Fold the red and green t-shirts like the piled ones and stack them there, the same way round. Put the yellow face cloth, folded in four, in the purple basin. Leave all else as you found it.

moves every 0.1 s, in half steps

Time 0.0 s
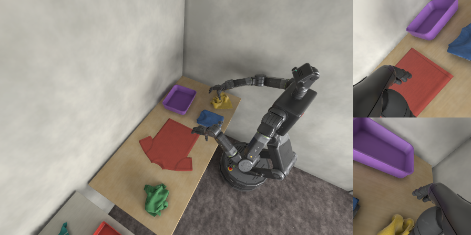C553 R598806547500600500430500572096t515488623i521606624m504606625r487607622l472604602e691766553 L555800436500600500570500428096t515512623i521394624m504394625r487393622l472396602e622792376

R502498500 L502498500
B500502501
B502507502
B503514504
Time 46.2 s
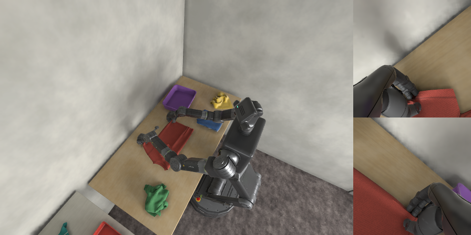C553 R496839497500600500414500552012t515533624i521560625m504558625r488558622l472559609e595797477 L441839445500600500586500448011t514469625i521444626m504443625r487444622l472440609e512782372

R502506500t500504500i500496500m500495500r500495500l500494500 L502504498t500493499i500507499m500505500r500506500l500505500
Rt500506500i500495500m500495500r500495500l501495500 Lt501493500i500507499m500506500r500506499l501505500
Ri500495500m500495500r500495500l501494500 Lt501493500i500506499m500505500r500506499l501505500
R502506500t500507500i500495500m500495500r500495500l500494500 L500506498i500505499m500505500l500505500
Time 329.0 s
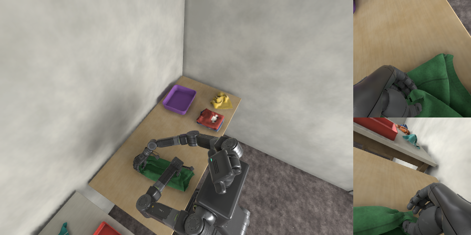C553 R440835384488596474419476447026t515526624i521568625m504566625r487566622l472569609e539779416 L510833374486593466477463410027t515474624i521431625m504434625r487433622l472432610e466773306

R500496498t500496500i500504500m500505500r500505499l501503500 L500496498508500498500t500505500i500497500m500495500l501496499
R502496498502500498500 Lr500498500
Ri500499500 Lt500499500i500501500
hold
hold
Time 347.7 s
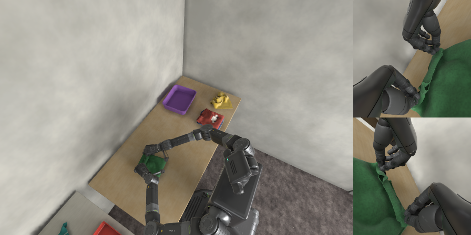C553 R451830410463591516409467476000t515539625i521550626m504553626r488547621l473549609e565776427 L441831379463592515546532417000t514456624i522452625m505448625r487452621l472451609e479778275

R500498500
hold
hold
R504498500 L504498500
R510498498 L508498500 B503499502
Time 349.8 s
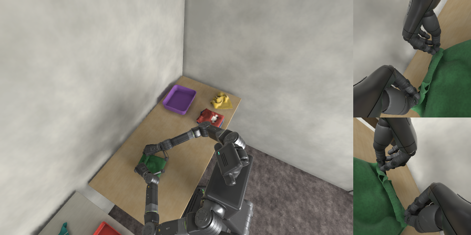C553 R451831411463592516409467475000t515539625i521550626m504553626r488547621l473549609e563782438 L441831380463592515546532417000t514456624i522452625m505448625r487452621l472451609e476780275

R496502500496500492500 L498500500496500492500
R490506500492500484500 L494504502494500484500
R486510500490500480500 L490506504492500480500
R486510500492500480500 L490506502492500480500
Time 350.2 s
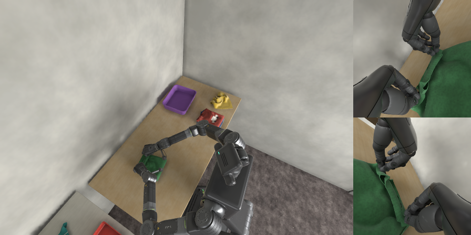C553 R449832411472595511406475477000t515539625i521550626m504553626r488547621l473549609e557778438 L440832380472595511549524416000t514456624i522452625m505448625r487452621l472451609e474777277

R492504500496500488500 L494502500496502488500
R500498500498500496500
R504498498 L504498498500500500500
hold
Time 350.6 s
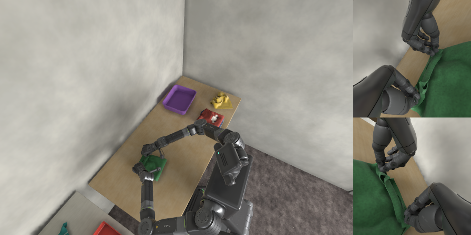C553 R448833411477597509405480477000t515540625i521550626m504553626r488547621l473549609e554776438 L439833380477597509550520416000t514456624i522452625m505448625r487452621l472451609e473775278

hold
hold
R500498500498500494500t504531485i498484493m500492496r499502501l499502501 L500498500498500494500t505475487i498514493m500507496r500498501l499498501
R498498500496500490500t502511494i499500499m500504499r499508501l497510502 L500496500496500490500t503494496i499498499m499495499r499488502l498490502
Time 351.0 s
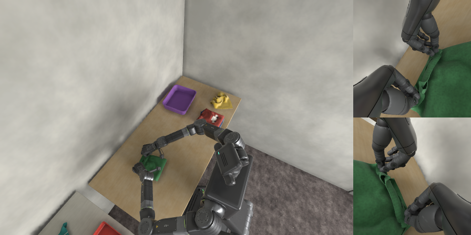C553 R448833411480598508404482477000t515540625i521550626m503553626r487548622l472550609e554775438 L439833380480598508551517415000t514456623i521451625m504447625r487452622l472450610e472774279

R498496500496500490500t500487500i500517501m500518501r499524501l498523501 L498496500496500488500t501517501i501479502m499486500r499478501l499478501
R500496500496500488500t500477500i500522501m501523501r499525500l500525500 L498496500496500488500t502523502i501479501m500482501r500476501l501476500
R500496500496502488500t501474500i500524498m501519499r501519499l502518499 L498496500496500488500t502527502i500481500m500485500r501486499
R498496500496502490500i500514499m500508499r501509499 L500496500496500490500t500516500i499488499m500489500r501491499l502493499
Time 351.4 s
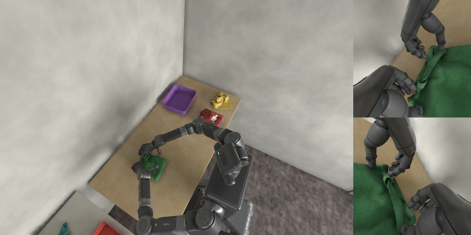C553 R448833411488599505403490479041t515519624i521573626m504575625r487574622l472575610e550772438 L439833380488599505552510415034t516478625i521429626m504429625r487428622l472425610e470771281

R500498500498500494500t500495499i500505499l501504499 L500496500496500494500l501496499
Rt500501500 Lt499501500i500497500
hold
L502498498
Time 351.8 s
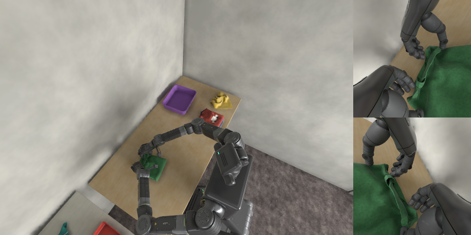C553 R448833411490599504403491478043t515518624i521576625m504576625r487576622l472578609e549772438 L439832380490599503552508415042t515482625i521425626m504425625r487424622l473423609e470770282

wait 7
R504496498
hold
hold
hold
hold
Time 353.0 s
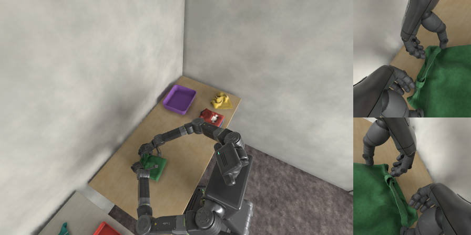C553 R448833411490599504403491478043t515518624i521576625m504576625r487576622l472578609e549772438 L439833380490599503552508415042t515482625i521425626m504425625r487424622l473423609e470770282

R502484498498500496500 L500486498500500496500
R502472498498500492500 L502474498498500492500
R504466498498498492500 L504468498498498492500
R508468494496498490500 L508472498496498490500e488476504
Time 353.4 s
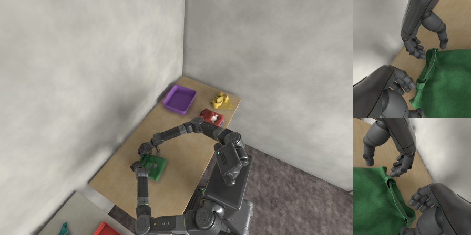C553 R448829411495600503403495478043t515518624i521575625m504576625r487576622l472578609e548769439 L439829380494600502553505415042t515482625i521425626m504425625r487424622l473423609e469768282

R514476492496500490500 L512478496496500490500
R522488488496500492500 L518488494498500492500
R526494484 L524494494
R528498484 L528498496
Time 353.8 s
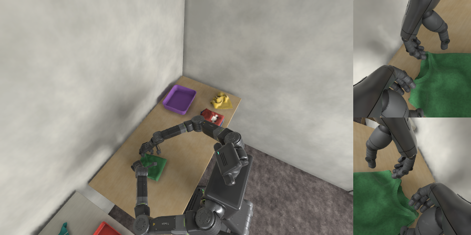C553 R452826408500600500402500478043t515518624i521575625m504576625r487576622l472578609e549768440 L443826379500600501553500415042t515482625i521425626m504425625r487424622l473423609e467766281

R530500484e514498510 L526498496
R528502484 L526500496
R524506486 L524506496
R522516486 L520514494
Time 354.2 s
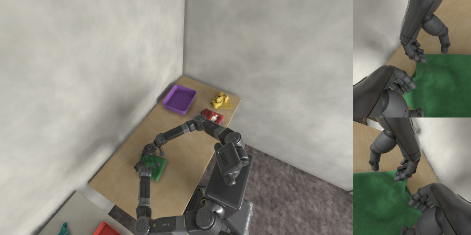C553 R458827405500600500402500478043t515518624i521575625m504576625r487576622l472578609e553768442 L448827378500600501553501415042t515482625i521425626m504425625r487424622l473423609e468767279

R516520490 L514520496
R510524494 L508524498
R500524500 L500524502
R492518504 L492518504
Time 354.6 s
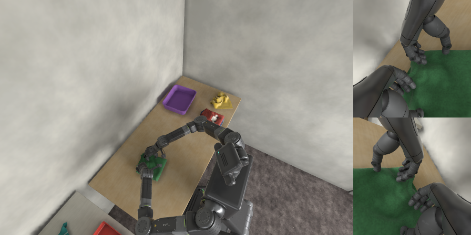C553 R460832404500600500402500478043t515518624i521575625m504576625r487576622l472578609e554771441 L450832378500600501553500415042t515482625i521425626m504425625r487424622l473423609e470770279

R482508506 L482510506
R476502508 L478502510
R472498510 L474498512
R470498512 L474498510
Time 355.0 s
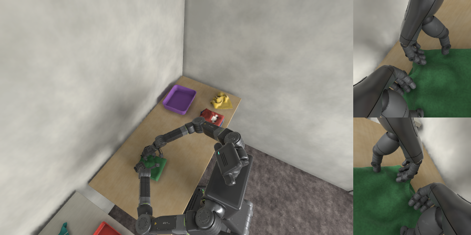C553 R455833406500600500402500478043t515518624i521575625m504576625r487576622l472578609e550771439 L445833380500600500553500415042t515482625i521425626m504425625r487424622l473423609e470770283

R472500512 L474500510
R474500510 L476498510
R474498510 L476498510
R472496508 L476498510
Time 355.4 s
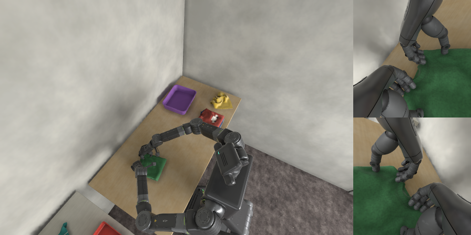C553 R449834408500600500402500478043t515518624i521575625m504576625r487576622l472578609e546770436 L439834383500600500553500415042t515482625i521425626m504425625r487424622l473423609e469769286

R472498510 L474498510
R472498510 L474498510
R472498510 L476498510
R474496508 L478498510
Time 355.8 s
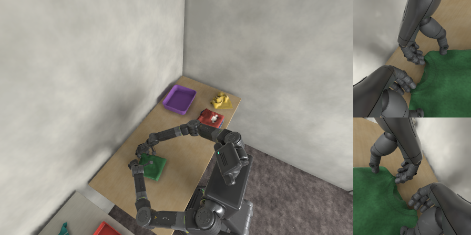C553 R442834411500600500402500478043t515518624i521575625m504576625r487576622l472578609e540769432 L434834385500600500553500415042t515482625i521425626m504425625r487424622l473423609e469768291

R484496504 L488496506
hold
hold
R504498500
